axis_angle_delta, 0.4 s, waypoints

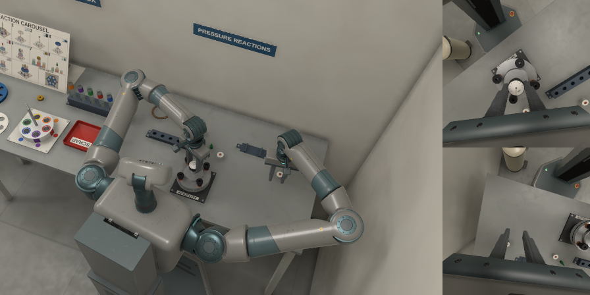R 472 -321 201, 0 0 -100, -27 96 0, 36. L 394 9 144, 0 0 -100, 32 95 0, 42. Base. Camera -406 -425 1623, 52 21 -83, 46 -89 6

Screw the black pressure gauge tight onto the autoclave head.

right position: 0.0 0.0 0.0; rotation: -1.00 0.01 0.05 0.1
left position: -0.1 0.0 -0.1; rotation: 0.00 0.00 -1.00 61.0; gripper: 3.2
base: 0.0 0.0 0.0
